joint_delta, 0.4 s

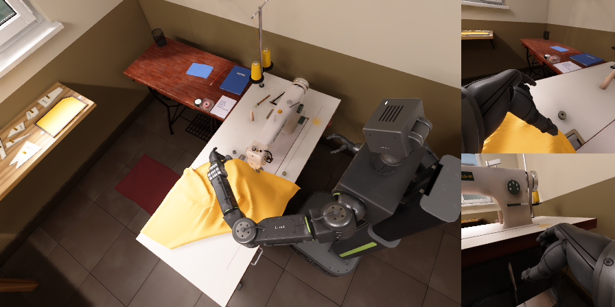R joints -61 -1 16 124 -39 20 100, 251 -252 735, 70 48 -53, 70 -62 36, 64, tips 13 1 105, 17 78 105, 3 77 106, -11 78 102, -23 79 90. L joints 67 45 -80 76 98 -27 30, 649 150 844, 1 -69 -72, -100 2 -3, 61, tips 13 11 103, 13 -89 104, 5 -37 62, -8 -34 56, -18 -32 50. Torso joints 646. Base. Camera 152 500 1945, 37 -30 -88, -78 -61 -12

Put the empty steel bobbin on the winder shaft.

R501500500499500500500500t500500500i500500500m500500500r500499500l500500500 L495485504491511483458488t500489502i500511502m500500500r500500500l500500500 B500500500
